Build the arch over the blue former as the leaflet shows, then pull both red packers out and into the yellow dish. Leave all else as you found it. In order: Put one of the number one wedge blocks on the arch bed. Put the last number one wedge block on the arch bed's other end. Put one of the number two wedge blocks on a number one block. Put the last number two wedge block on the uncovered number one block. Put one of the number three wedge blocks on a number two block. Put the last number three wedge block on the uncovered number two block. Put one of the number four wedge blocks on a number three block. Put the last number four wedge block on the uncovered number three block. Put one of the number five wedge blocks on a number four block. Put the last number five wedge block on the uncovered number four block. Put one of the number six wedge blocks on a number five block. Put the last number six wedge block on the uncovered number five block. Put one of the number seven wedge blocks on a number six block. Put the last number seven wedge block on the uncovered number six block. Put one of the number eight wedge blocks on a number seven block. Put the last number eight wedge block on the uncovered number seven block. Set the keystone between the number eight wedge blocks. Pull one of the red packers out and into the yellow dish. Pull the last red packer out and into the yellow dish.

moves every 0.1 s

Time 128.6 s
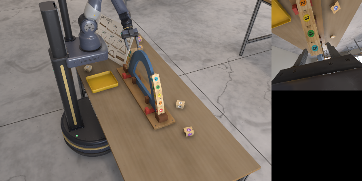C542 R500728611526576440591502542066e456606635

R527510546513492515500
R536526540516490519500
R540541523518490519500
R540550507518489518500
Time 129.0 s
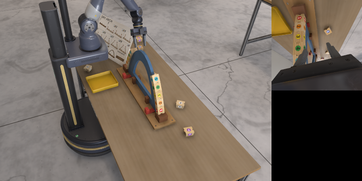C542 R514738627511591461582513555066e467611636

R537553493518489515500
R534554485519489512500
R530554479519489510500
R526551478517490509500
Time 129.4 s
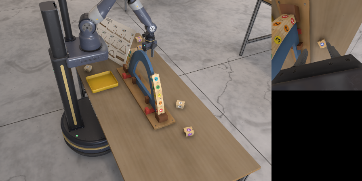C542 R528761622497599488569511571066e491629626

R522546479515491507500
R518539482514492506500
R512532487511494504500
R507524492508496502500
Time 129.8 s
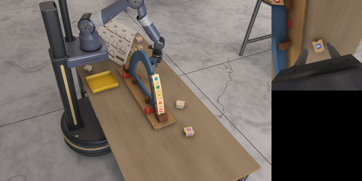C542 R536776615488599505561503579066e503647614

R503513495504498501500
R500504498
hold
hold
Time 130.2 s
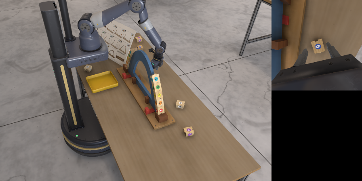C542 R538782614486598510559500581066e505651612

hold
hold
R501509500500499500500
R502519501
R501524501
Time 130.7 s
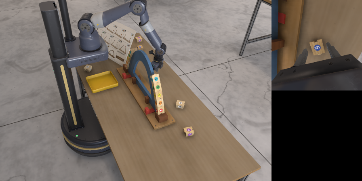C542 R538787614486598510558500582066e507654612

R500521501500500500500
R500516500
R500511500500500500500
R499506500
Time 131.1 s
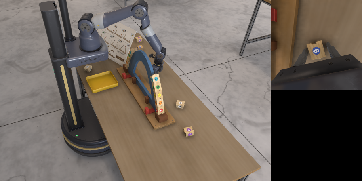C542 R539794614485598510558500582066e509661612

hold
hold
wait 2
R499499500500500500460
R499499500500500500460
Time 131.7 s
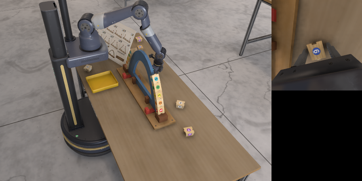C542 R538794614485598510558500582066e509661612

R500499500500500500460
R500499500500500500460
R499500500500500500460
R499500500500500500490
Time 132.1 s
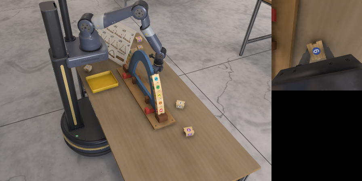C542 R539794614485598510558500582043e509661612

R499497500500500500490
R499487499499500499490
R498474498498501499500
R495460494495504497500
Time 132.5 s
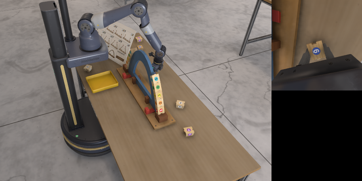C542 R538788614486599509558501581043e507656612

R491451490491506496500
R488444488489507494500
R486440487487508493500
R486436487486509492500
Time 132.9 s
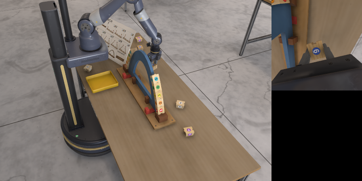C542 R534765609495600494567507574043e495634615

R487437489487509492500
R487436491488508492500
R485436491488509492500
R483436491488509491500
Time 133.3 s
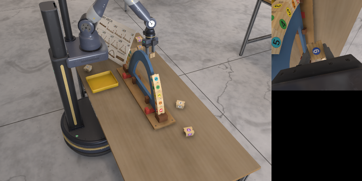C542 R528738605506597476577511563043e474614620

R479439491489509490500
R470446490488510488500
R463457488488511487500
R460477488489510487500
